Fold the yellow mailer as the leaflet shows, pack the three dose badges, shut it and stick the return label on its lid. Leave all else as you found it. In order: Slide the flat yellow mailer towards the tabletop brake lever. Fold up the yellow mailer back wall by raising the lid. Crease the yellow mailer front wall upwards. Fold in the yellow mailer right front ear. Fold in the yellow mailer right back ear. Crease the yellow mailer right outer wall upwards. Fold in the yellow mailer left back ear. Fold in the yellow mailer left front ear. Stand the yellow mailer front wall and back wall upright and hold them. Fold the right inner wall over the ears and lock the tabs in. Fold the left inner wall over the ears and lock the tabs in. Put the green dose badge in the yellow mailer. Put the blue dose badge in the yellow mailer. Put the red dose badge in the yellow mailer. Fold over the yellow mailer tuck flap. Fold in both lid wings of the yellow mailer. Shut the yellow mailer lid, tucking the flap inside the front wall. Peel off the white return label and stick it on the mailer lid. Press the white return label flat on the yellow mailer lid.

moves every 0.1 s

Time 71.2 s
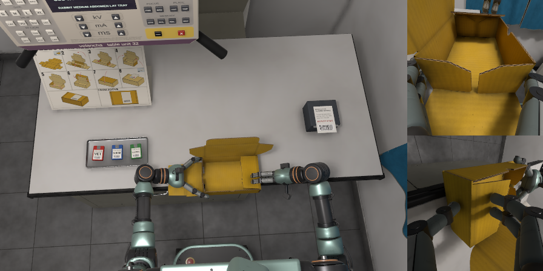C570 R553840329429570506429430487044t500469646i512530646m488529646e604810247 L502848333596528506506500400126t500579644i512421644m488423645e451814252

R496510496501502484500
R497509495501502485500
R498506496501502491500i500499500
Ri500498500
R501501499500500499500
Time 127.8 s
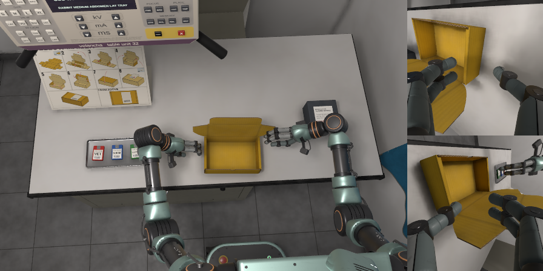C570 R563817359416553491446416511037t500472645i512527646m488527646e616786285 L486829350555584503417555493054t500536645i512465647m488465646e467784270

R513491503483505504500t500504500i500496500m500496500 L457504481498492509500
R514491504483505504500t500501500i500499500m500499500 L457504482498491509500
R514492504483506504500t500504499i500497499m500497499 L457504482499491509500
R513492504484505504500t500501500i500499500m500499500 L459503482499492509500
R513492503484505504500t500499501i500500501m500500501 L459503481498492509500
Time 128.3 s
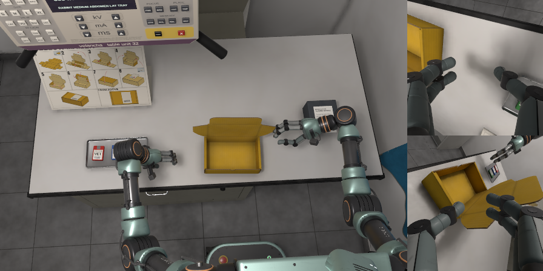C570 R570813362411542484455421542030t500476645i512524646m488523646e622782291 L462831341539592508411540478055t500537645i512464647m488464646e453781258

R513492504483506505500i500501501m500501501 L457504482498491510500
R514492504483506505500 L457505482498491510500
R514492503483505504500 L458504482498492509500
R513492503483505504500 L459504482499492509500
R513492503484505504500 L459504482499492510500
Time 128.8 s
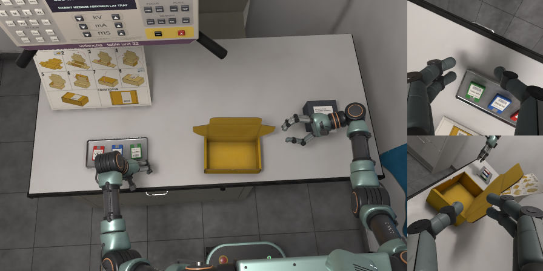C570 R577809364406529482467437570033t500474646i512524647m488524647e627777296 L437834331521597510410523462055t500537645i512464647m488464646e442773248

R513492503484505504500 L459504482498492509500
R513492503483505504500 L458504482498491509500
R513492503483505505500 L457504482498491510500
R513492503484505504500 L459503482498492510500
R514492503483505504500 L470502486499494507500
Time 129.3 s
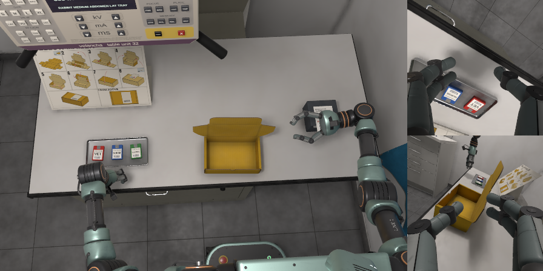C570 R584805367403516484479460589033t500474646i512524647m488524647e631773300 L413837322502600508415506447055t500537645i512464647m488464646e435766242

R514491503483505504500 L487500494
R513492502483506504500
R513492503484506504500
R514492502484505505500
R513491502484505505500
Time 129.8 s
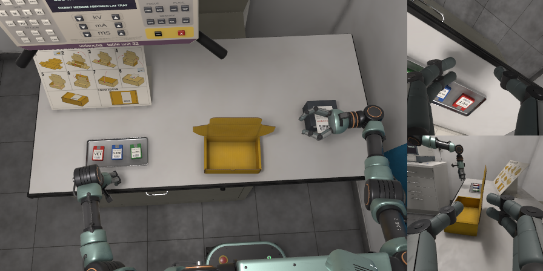C570 R591800369400504491491489599033t500474646i512524647m488524647e635771300 L410838321499600508416503445055t500537645i512464647m488464646e434765241

R510493501487504503500 L501499498
hold
hold
R500499499
hold
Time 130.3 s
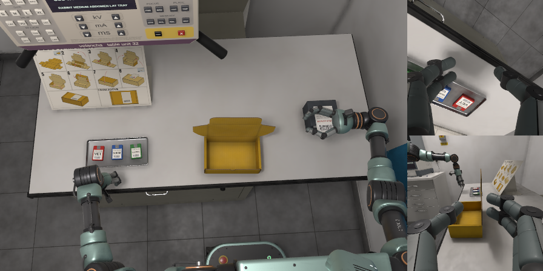C570 R593799370400500495495501600033t500474646i512524647m488524647e637772300 L410838321499600508416503445055t500537645i512464647m488464646e434765241

B500501499
B497504490
B493511476
B488519461
B485526448
